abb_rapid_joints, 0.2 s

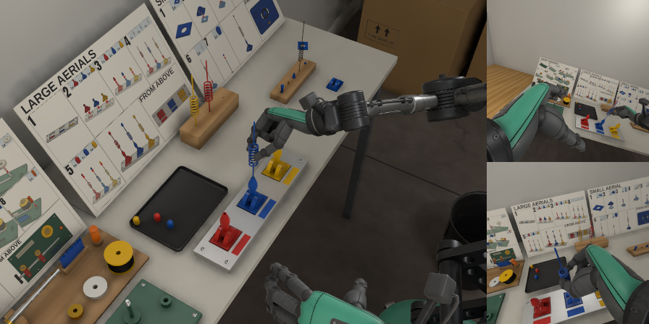R joints 34 34 -35 122 4 -83 108, 565 -132 186, 53 46 -71, 65 -76 0, 4, tips 16 32 124, 16 58 125, 6 44 65, -10 42 58, -21 41 53. L joints 9 40 37 137 85 -79 49, 408 246 371, 21 -80 -57, -98 -14 -17, 96, tips 15 12 123, 21 -106 124, 4 -106 125, -13 -107 122, -28 -104 102. Torso joints 236. Base. Camera 423 661 1081, 14 -64 -76, -98 -20 0
T_ROB_R: MoveAbsJ [34.3,33.9,-34.6,122.0,4.2,-83.2,108.0], vmax, fine, tool0;
T_ROB_R: g_MoveTo 4.4;
T_ROB_R: Set_thumb [15.8,32.0,123.6];
T_ROB_R: Set_index [16.5,58.5,125.1];
T_ROB_R: Set_middle [5.9,44.4,65.3];
T_ROB_R: Set_ring [-10.1,41.8,58.0];
T_ROB_R: Set_little [-21.5,40.8,53.0];
T_ROB_L: MoveAbsJ [9.3,40.3,37.3,137.0,84.7,-79.5,49.0], vmax, fine, tool0;
T_ROB_L: g_MoveTo 96.0;
T_ROB_L: Set_thumb [15.0,12.0,123.1];
T_ROB_L: Set_index [21.1,-105.6,124.2];
T_ROB_L: Set_middle [4.0,-106.2,125.3];
T_ROB_L: Set_ring [-12.6,-106.9,121.5];
T_ROB_L: Set_little [-28.1,-104.4,102.2];
Set_torso [236.3];
Set_base [0.0,0.0,0.0];

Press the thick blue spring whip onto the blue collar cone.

T_ROB_R: MoveAbsJ [33.5,34.7,-35.8,121.3,3.3,-81.4,109.4], vmax, fine, tool0;
T_ROB_R: g_MoveTo 0.0;
T_ROB_R: Set_thumb [19.8,66.8,107.7];
T_ROB_R: Set_index [23.1,25.1,106.4];
T_ROB_R: Set_middle [5.9,44.3,64.1];
T_ROB_R: Set_ring [-10.2,42.3,56.7];
T_ROB_R: Set_little [-21.3,41.3,52.1];
T_ROB_L: MoveAbsJ [9.4,40.4,37.4,137.0,84.8,-79.5,49.1], vmax, fine, tool0;
Set_base [0.0,-0.2,0.0];
